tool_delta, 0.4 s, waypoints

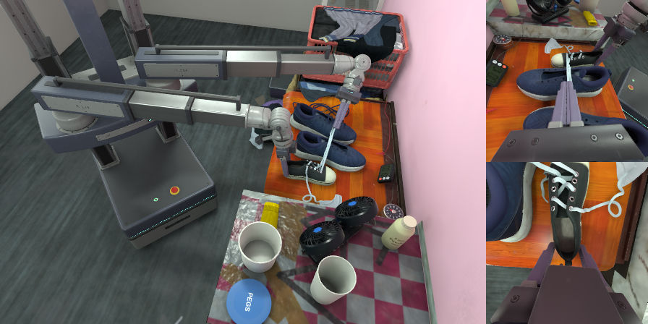R 159 880 643, 20 98 -5, -25 0 -97, 48. L 345 792 772, -35 61 -72, -94 -21 28, 0. Camera 912, -1 80 61, 100 1 0

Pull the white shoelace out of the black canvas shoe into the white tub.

R500501501500499501491 L491497495501497500500
